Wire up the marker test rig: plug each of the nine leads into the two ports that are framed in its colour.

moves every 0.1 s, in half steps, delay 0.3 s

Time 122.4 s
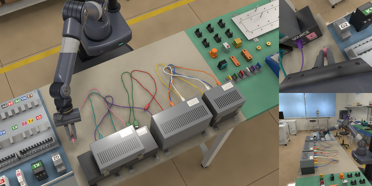C561 R437860388519576438405500470013e439782501

R518504481
R504500495
hold
hold
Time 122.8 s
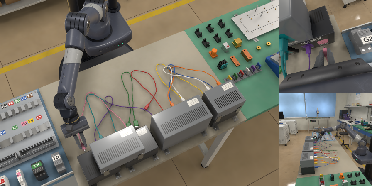C561 R448863379529576442411500455013e441791493

hold
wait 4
R501498498
R505500493
R505500491
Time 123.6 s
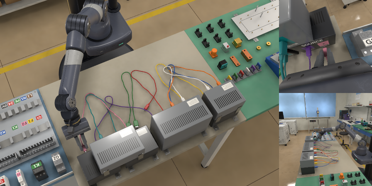C561 R449863379529576442410500455013e442791493

R505498491
R506498489
R506496483
R509496480
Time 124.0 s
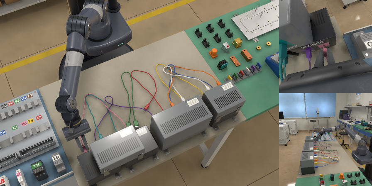C561 R449863377529576442410500455013e442793492

R511496476
R507496481
R506496483
R500496494
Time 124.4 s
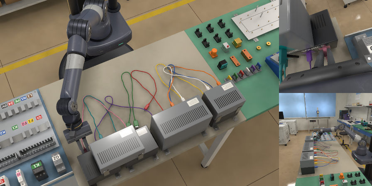C561 R451863375529577443411500455013e443796490

R497498503
R496496505
hold
hold
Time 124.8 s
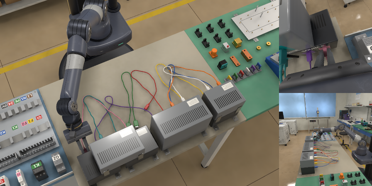C561 R451863375529577443411500455013e443796489

R499496504500500500512
hold
hold
hold
